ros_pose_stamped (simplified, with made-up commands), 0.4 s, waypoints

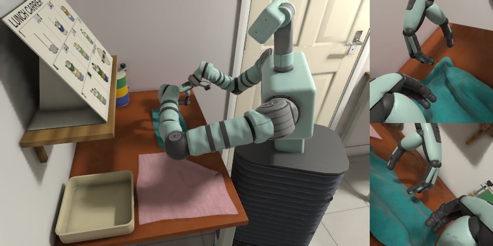R 493 -141 66, 17 7 -98, 87 47 18, 38, tips 12 14 104, 18 65 105, 3 65 105. L 514 -27 58, 0 -2 -100, -44 90 -2, 46, tips 12 -10 105, 18 -69 105, 3 -69 105. Base. Camera 216 927 753, 18 -78 -59, -97 -23 1
right_pose: {position: {x: 0.4926, y: -0.1411, z: 0.0656}, orientation: {x: 0.512, y: 0.854, z: 0.074, w: 0.053}}
right_gripper: {position: 0.0382}
right_thumb: {thumb_x: 0.0123, thumb_y: 0.0139, thumb_z: 0.1042}
right_index: {index_x: 0.0181, index_y: 0.0648, index_z: 0.1051}
right_middle: {middle_x: 0.0034, middle_y: 0.0645, middle_z: 0.1054}
left_pose: {position: {x: 0.5138, y: -0.0266, z: 0.0584}, orientation: {x: -0.223, y: 0.975, z: -0.009, w: 0.000}}
left_gripper: {position: 0.0461}
left_thumb: {thumb_x: 0.0122, thumb_y: -0.0100, thumb_z: 0.1048}
left_index: {index_x: 0.0178, index_y: -0.0687, index_z: 0.1053}
left_middle: {middle_x: 0.0032, middle_y: -0.0687, middle_z: 0.1053}
base: {forward: 0.0000, left: 0.0000, turn_left: 0.000}

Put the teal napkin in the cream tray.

right_pose: {position: {x: 0.4927, y: -0.1412, z: 0.0655}, orientation: {x: 0.512, y: 0.854, z: 0.074, w: 0.052}}
right_gripper: {position: 0.0377}
right_thumb: {thumb_x: 0.0124, thumb_y: 0.0140, thumb_z: 0.1042}
right_index: {index_x: 0.0180, index_y: 0.0649, index_z: 0.1051}
right_middle: {middle_x: 0.0034, middle_y: 0.0646, middle_z: 0.1054}
left_pose: {position: {x: 0.5135, y: -0.0267, z: 0.0114}, orientation: {x: -0.223, y: 0.975, z: -0.004, w: 0.000}}
left_gripper: {position: 0.0462}
left_thumb: {thumb_x: 0.0124, thumb_y: -0.0097, thumb_z: 0.1047}
left_index: {index_x: 0.0177, index_y: -0.0689, index_z: 0.1054}
left_middle: {middle_x: 0.0032, middle_y: -0.0683, middle_z: 0.1053}
